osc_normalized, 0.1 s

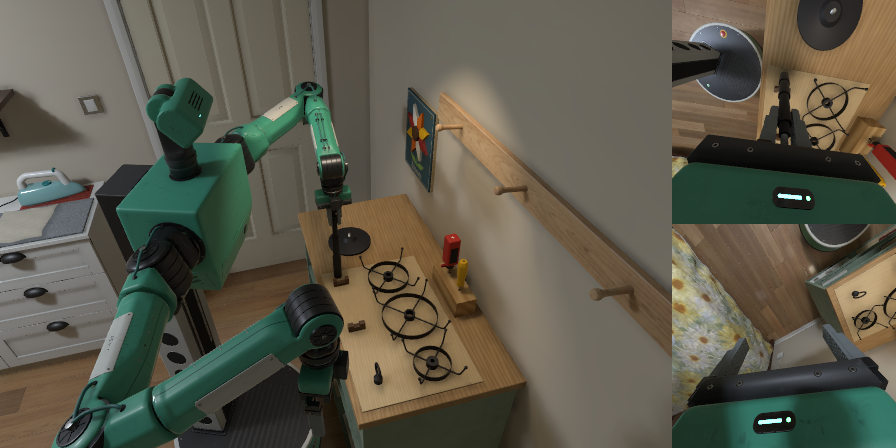R 477 -484 473, 0 -1 -100, 0 100 -1, 110. L 368 272 264, -1 0 -100, 93 37 -1, 18. Base. Camera 603 -915 1195, -15 77 -62, 99 15 -6

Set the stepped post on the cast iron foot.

[0.000, 0.000, 0.000, 0.000, 0.000, 0.000, -1.00, 0.002, 0.001, 0.052, 0.000, 0.001, 0.097, 0.86, 0.000, 0.000, 0.000]
